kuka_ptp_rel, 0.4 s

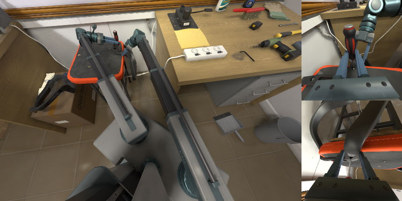R joints -55 233 238 36 -66 -65, 507 692 592, -21 64 -74, -94 -35 -4, 47. L joints 69 176 176 69 -108 83, 492 729 685, 72 -61 -35, -65 -76 0, 20. Torso joints 280. Camera 12 40 1211, 36 27 -89, 59 -81 0

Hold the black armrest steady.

R: GRIP(37.9)
L: PTP_REL {A1 -0.42, A2 10.3, A3 10.2, A4 0.14, A5 -4.72, A6 -1.98}
L: GRIP(0.0)
